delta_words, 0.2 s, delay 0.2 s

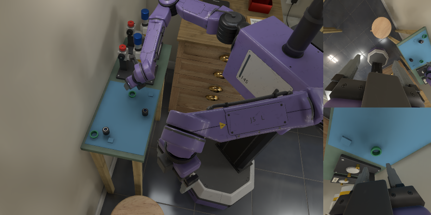R -84 925 745, -30 87 38, -78 0 -62, 52. L 69 607 216, 0 100 0, -53 0 85, 94. Camera 1012, 5 83 55, 100 -6 0

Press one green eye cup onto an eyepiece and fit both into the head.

R down 30 near 4 tipaway 1 ccw 1 L right 0 tipaway 0
